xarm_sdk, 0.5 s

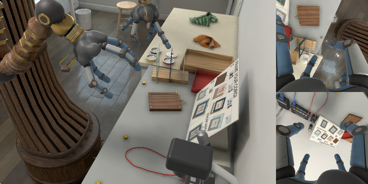R 591 -386 364, 70 9 -71, 19 93 31, 160, tips 0 -90 179, 89 0 179, 0 89 179, -89 0 179. L 606 11 297, 2 0 -100, -51 -86 -1, 63, tips 0 44 179, 145 0 159, 0 -39 179, -145 0 159. Base. Camera 772 -1023 822, -14 76 -63, 98 20 2
right.set_servo_cartesian([590.5, -385.9, 364.1, 156.4, 39.1, 152.8])
right.set_gripper_position(695)
right.move_thumb(0.0, -89.9, 179.1)
right.move_index(89.3, 0.0, 179.2)
right.move_middle(0.0, 89.4, 179.2)
right.move_ring(-89.3, 0.0, 179.2)
left.set_servo_cartesian([605.6, 11.5, 296.8, -179.4, -0.8, -30.6])
left.set_gripper_position(273)
left.move_thumb(0.0, 43.7, 179.4)
left.move_index(144.6, 0.0, 158.9)
left.move_middle(0.0, -38.6, 179.3)
left.move_ring(-144.5, 0.0, 159.0)
base.move(0.0, 0.0, 0.0)

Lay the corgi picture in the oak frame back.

right.set_servo_cartesian([595.8, -364.2, 365.9, 152.5, 41.4, 149.3])
right.set_gripper_position(696)
right.move_thumb(0.0, -89.9, 179.4)
right.move_index(89.0, 0.0, 178.9)
right.move_middle(0.0, 89.0, 178.9)
right.move_ring(-89.0, 0.0, 178.9)
left.set_servo_cartesian([616.4, 18.7, 298.3, -179.0, -0.7, -33.7])
left.set_gripper_position(227)
left.move_thumb(0.0, 37.6, 179.2)
left.move_index(145.9, 0.0, 157.6)
left.move_middle(0.0, -38.0, 179.3)
left.move_ring(-145.8, 0.0, 157.7)
